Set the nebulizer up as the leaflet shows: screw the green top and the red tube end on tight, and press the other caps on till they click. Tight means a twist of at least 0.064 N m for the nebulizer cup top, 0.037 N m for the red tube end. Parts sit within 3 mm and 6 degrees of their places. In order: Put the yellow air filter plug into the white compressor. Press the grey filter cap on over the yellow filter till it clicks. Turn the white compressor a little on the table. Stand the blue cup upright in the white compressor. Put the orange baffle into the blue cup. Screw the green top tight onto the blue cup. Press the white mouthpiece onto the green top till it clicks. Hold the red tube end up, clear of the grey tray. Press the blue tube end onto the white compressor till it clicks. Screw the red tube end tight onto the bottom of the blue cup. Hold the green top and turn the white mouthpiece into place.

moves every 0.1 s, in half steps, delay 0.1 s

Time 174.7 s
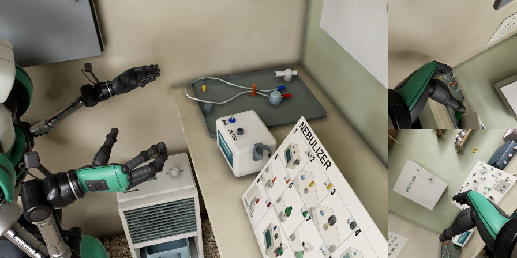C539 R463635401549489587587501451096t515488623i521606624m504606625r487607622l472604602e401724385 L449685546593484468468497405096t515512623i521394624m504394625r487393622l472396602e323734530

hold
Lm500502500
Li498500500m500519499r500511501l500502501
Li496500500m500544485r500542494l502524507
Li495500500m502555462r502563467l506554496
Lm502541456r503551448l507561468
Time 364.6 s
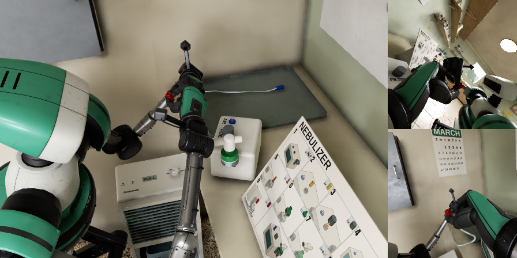C539 R477656469448544573548445568001t518535624i516558626m506545563r490543556l478541551e472684342 L477659472439490422421518559014t516473624i515433625m506456574r490460566l479461560e427724503

hold
Rt499513496
L498506502
L498516502
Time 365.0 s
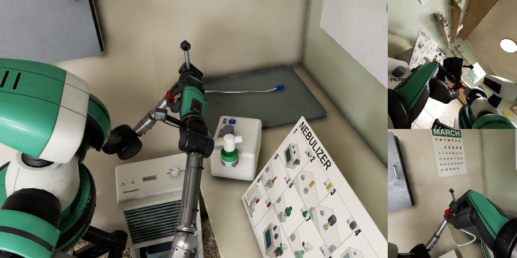C539 R477656469448544573548445568001t517535625i516558626m506545563r490543556l478541551e472684342 L477659472439490422421518559014t515474624i515433625m506456574r490460566l479461560e427724503

L500522502
L502522500
L502516500
hold
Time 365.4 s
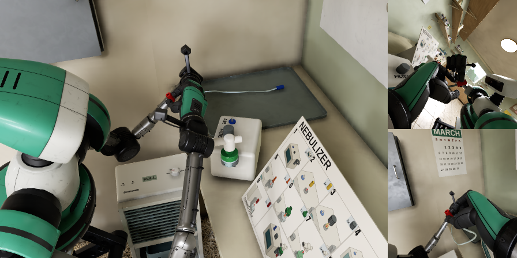C539 R477656469448544573548445568001t516535625i516558626m506545563r490543556l478541551e472684342 L477663472439490422421518559014t515474624i515433625m506456574r490460566l479461560e425725502

hold
hold
L501498504
L505498507t500497500i500503500
Lt500495500i500505500
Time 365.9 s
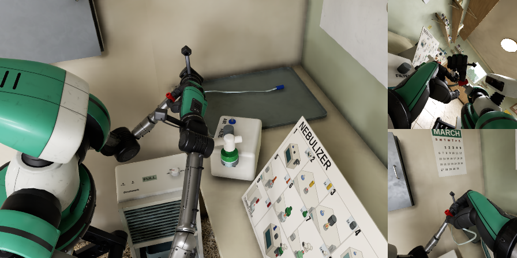C539 R477656469448544573548445568001t516535625i516558626m506545563r490543556l478541551e472684342 L478663473439490422421518559014t515474624i515433625m506456574r490460566l479461560e425725502

Lt500495500i500505500
Lt500495500i501505500
Lt500495500i501505500
Lt500496500i501505500
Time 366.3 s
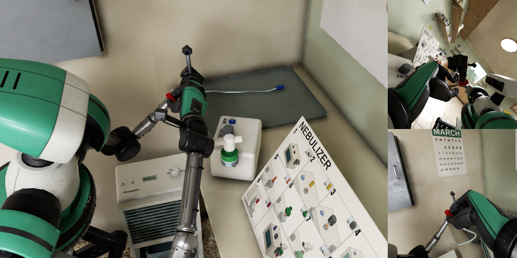C539 R477656469448544573548445568001t516535625i516558626m506545563r490543556l478541551e472684342 L478663473439490422421518559005t515468624i516439626m506457574r490460566l479461560e426725502

Lt500495500i500505500
Lt500495500i500505500
Lt499495500i500505500
Lt500495500i501506500
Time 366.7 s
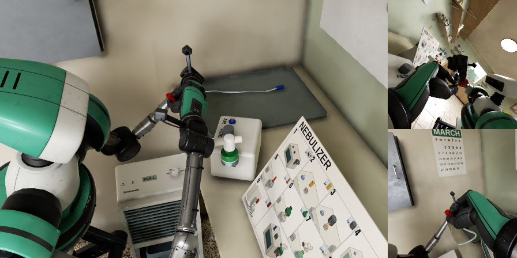C539 R477656469448544573549445568001t516535625i516558626m506545563r490543556l478541551e472684342 L478663473439490422421518559000t515463625i516444626m506457574r490460566l479461560e426725502

Lt500493500i501507499
Lt500492499i501507498
Lt500493499i501505499
Lt501490497i502511497m500500499r500500499l500500499
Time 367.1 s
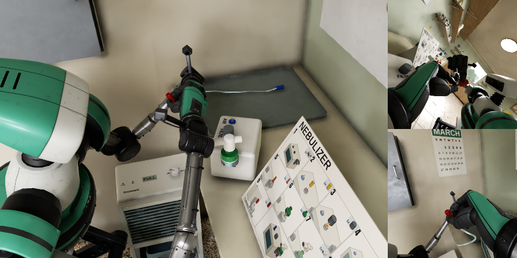C539 R477656469448544573549445568001t516535625i516558626m506545563r490543556l478541551e472684342 L478663473439490422421518559000t515461626i516445626m506457574r490460566l479461560e426725502

Lt501485494i503516494m500500497r500500497l500500497
Lt501483493i503518493l501500497
Lm500500497r500500497
Rt499513496 Lm500500497r500500497l501499498
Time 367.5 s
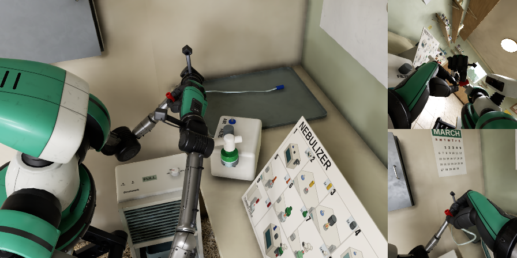C539 R477656469448544573549445568001t517535625i516558626m506545563r490543556l478541551e472684342 L478663473439490422421518559000t517462626i519446626m506456572r490460563l479461557e426725502

Lm500500497l500500498
Lm500500497r500500497l500500498
Lm500500497r500500497l500500498
Rt499509497i502490497 Lm500500497l500499498
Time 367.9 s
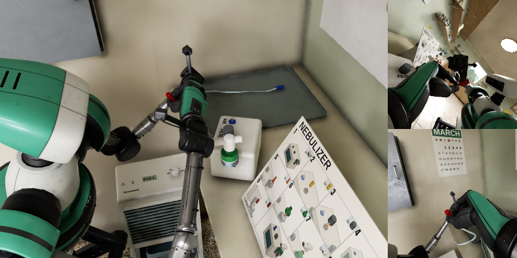C539 R477656469448544573548445568001t516536625i516559626m506545563r490543556l478541551e472684342 L478663473439490422421518559000t518462626i520446626m506456568r490460560l479460555e426725502

Rt500503499i501497499 Lm500500497r500499498l500499498
Rt500499500i500501500 Lm500500497l500499498
Rt500499500i499501500 Lm500499498r499499498
Rt499498500i499501500 Lr499499499
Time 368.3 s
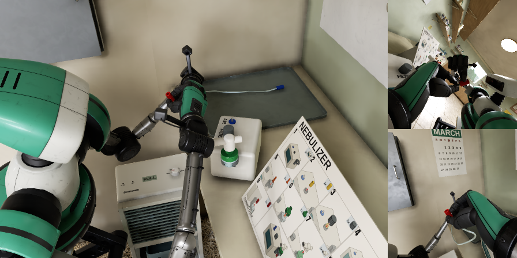C539 R477656469448544573548445568003t517534625i516560626m506545563r490543556l478541551e472684342 L478663473439490422421518559000t518462626i520446626m506456564r491459558l478459552e426725502

Rt499497500i499502500 Lm500499499l500499499
Rt499494500i499505499m500500502r500499501l500499501 Lr500498499
Rr501497503l501498503
Rt499497500m500499507r500498506l501498505
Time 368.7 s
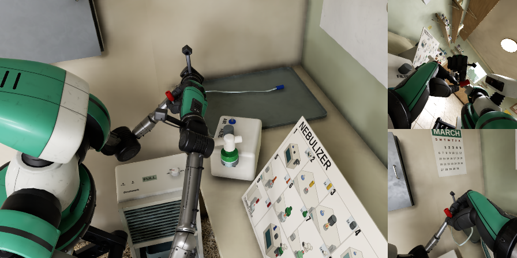C539 R477656469448544573549445568009t516530625i515564626m506545564r490542557l478541551e472684342 L478663473439490422421518559000t518462626i520447626m506455563r490458556l478458551e426725502

Ri500501500m500499504r500499504
Rm500499507r500500503
Rm500500505r500500502l500500502
Rm500500505r500500502
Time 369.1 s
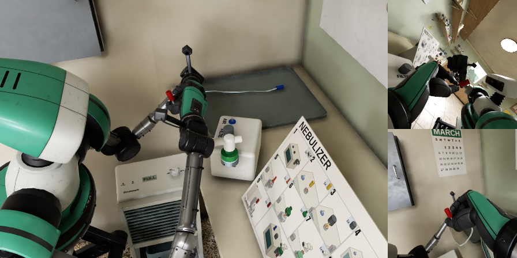C539 R477656469448544573549445568012t515528625i515566625m506543569r490540561l479539556e472684342 L478663473439490422421518559000t518462626i520447626m506455563r490457556l478458551e426725502

Rr500500502l500500502
Rr500500502
Rr500500502l501500502
Rr500500502
R500500500
R500502500
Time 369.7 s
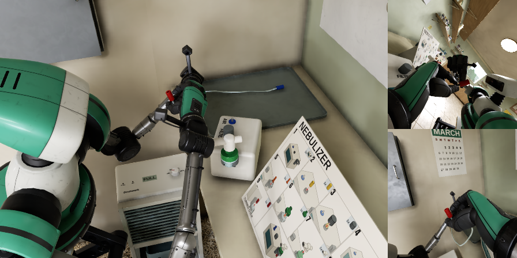C539 R477656469448544573548445568012t515528625i515566625m507543574r490540565l479539559e472684342 L478663473439490422421518559000t518462626i520447626m506455563r490457556l478458551e426725502

hold
hold
hold
R498500502493510505500
R496500503487518510500
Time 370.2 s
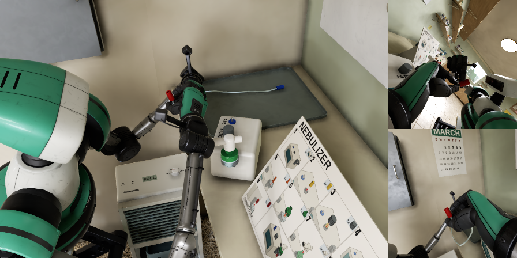C539 R477656469448544573548445568012t515528625i515566625m507543574r490540566l479539559e472684342 L478663473439490422421518559000t518462626i520447626m506455563r490457556l478458551e426725502

R494496503482524514500e507384461
R496498501482526516500
R496496501480526518500
R496498501480526518500e479372489
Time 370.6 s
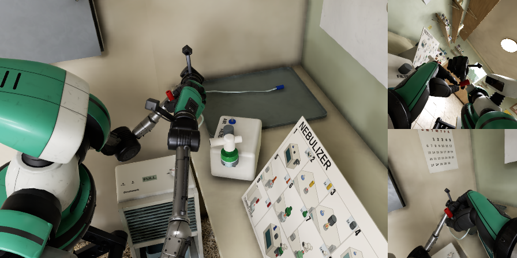C539 R476656470455548576563457565012t515528625i515566625m507543574r490540566l479539559e473663335 L478663473439490422421518559000t518462626i520447626m506455563r490457556l478458551e426725502

R498496504482524516500
R498498502486520512500
R498498502493512509500
hold
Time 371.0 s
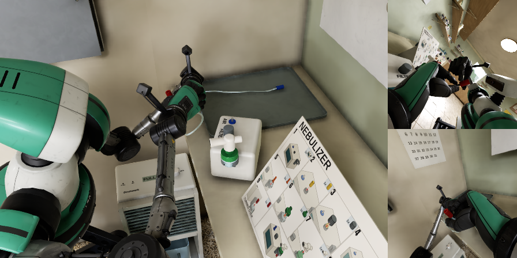C539 R476656470462552576577472558011t515528625i515566625m507543574r490540566l479539559e471646335 L478663473439490422421518559000t518462626i520447626m506455563r490457556l478458551e426725502

hold
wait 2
R498498502t500504500i500497500
Rt500506500i501495500
Rt500506500i501495500
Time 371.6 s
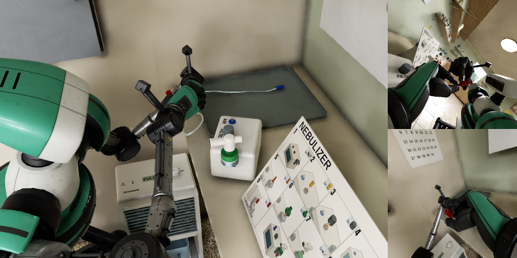C539 R476656471462553576578474556011t515528625i515566625m507543574r490540566l479539559e471646335 L478663473439490422421518559000t518462626i520447626m506455563r490457556l478458551e426725502

Rt500506500i501495500
Rt500506500i500495500
Rt500504498i500496498
Rt500509496i501491496m500500498r500501498l500500498
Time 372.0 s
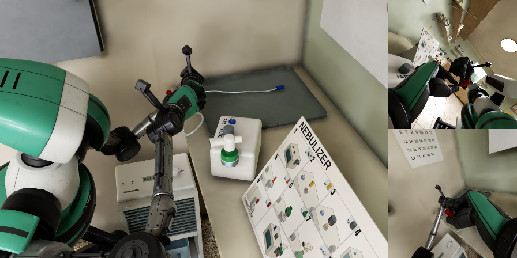C539 R475656471462553576578474557003t515534625i516561626m506543574r490540566l479539559e471646335 L478663473439490422421518559000t518462626i520447626m506455563r490457556l478458551e426725502

Rt501514494i502486494m500500497r500500497l500500497
Rm500500497r500500497l501500497
Ri502487496m500500497r500500497l501501497
Rm500500497r500500497
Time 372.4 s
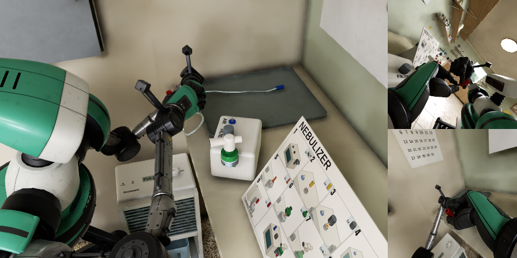C539 R476656471462553576578474557002t515535624i516560625m507544572r490540564l479539557e471646335 L478663473439490422421518559000t518462626i520446626m506455563r490457556l478458551e426725502

Rm500500497r500500497l500500498
Rm500500497r500500497l500500498
hold
Rm500500497r500501497l500501498 Lt498489496i498511496m500501502r500501502l500501501
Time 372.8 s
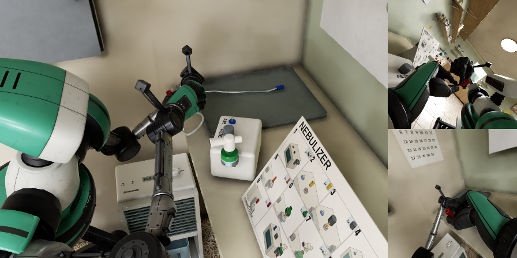C539 R475656471462553576578474557001t515535624i516560625m507544567r490540559l479540554e471646335 L478663473439490422421518559000t518462626i520446626m506455563r490457556l478458551e426725502

Lt497503498i496496499m500501506r500501504l501501502
Rm500500497 Lt498512499i497486499m500503509r500503507l501502507
Rt502513496r499501499l500501499 Lt499514499i498483499m500501508r500502507l500502505
Li498486499m500500505r500501505l500501503
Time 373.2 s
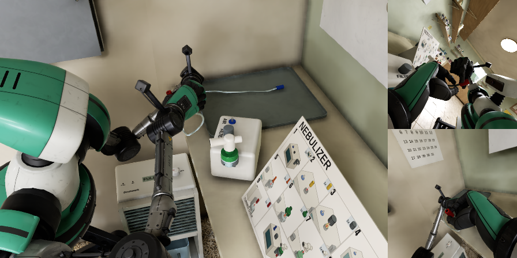C539 R476656471462553576578474557001t514535624i516560625m507544564r490541557l479541552e471646335 L478663473439490422421518559005t515469624i516439625m506458570r490460562l479460555e426725502

Rm500501499r499501499l500501499 Lt500505500i499494500r500500502l500500502
Lt500501500i499499500m500499502r500500502l501500503
hold
Li500501500l501500503
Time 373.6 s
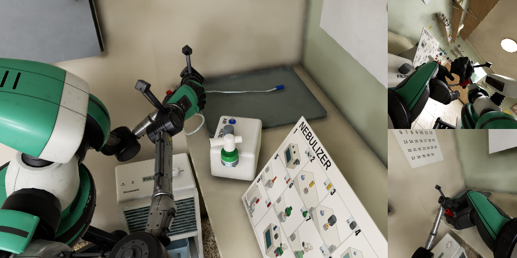C539 R476656471462553576578474556002t515535624i516560625m507545563r490542556l478542551e471646335 L478663473439490422421518559018t515476624i515429625m506457574r490460566l479461559e426725502

hold
hold
L511502522i500501500
L527504542
L539506555502498502500l500500499
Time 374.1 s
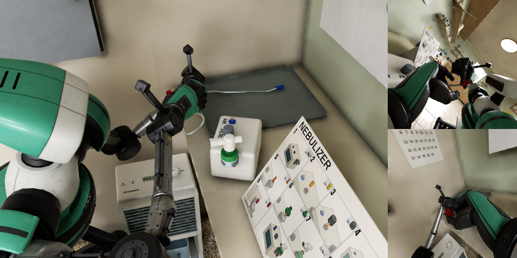C539 R475656471462553576578474556002t515535624i516560625m507545563r490542556l478542551e471646335 L480664476439490422421518559018t515476624i515430625m506456574r490460566l479461561e426724503

R500502500 L550506555503494504500
R499520492512500503500 L561508548509488511500
R496538483523500509500 L572510537514480516500
R493552475533500514500 L579512528520476521500
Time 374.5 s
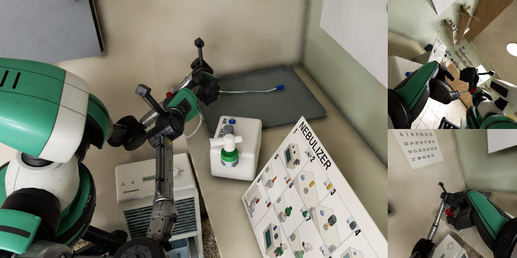C539 R475657470462550578578473556002t515535624i516560625m507545563r490542556l478542551e471649334 L489665486442490419418513556018t515476624i515430625m506456574r490460566l479461560e432718508

R493554473534500516500 L582510524519474523500
R493558473536502517500 L578512524519472523500
R493558473534502516500 L573514525519472523500
R494564465532506518500 L569516525519472523500
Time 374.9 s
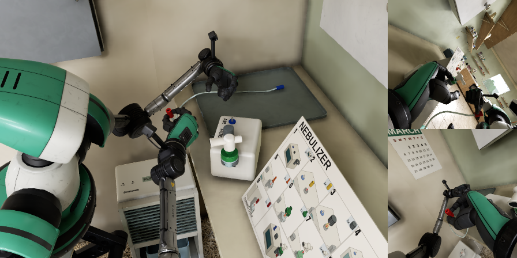C539 R474669465458523588582469548002t515535624i516560625m507545563r490542556l478542551e470682329 L509668492461494408408491539018t515476624i515430625m506456574r490460566l479461560e436710514

R498566453528510518500 L567516525520472521500
R507566440516518518500 L566518524520470519500
R515556431504524519500 L563518526520470519500
R519544430492526517500e428538451 L559520528520470521500
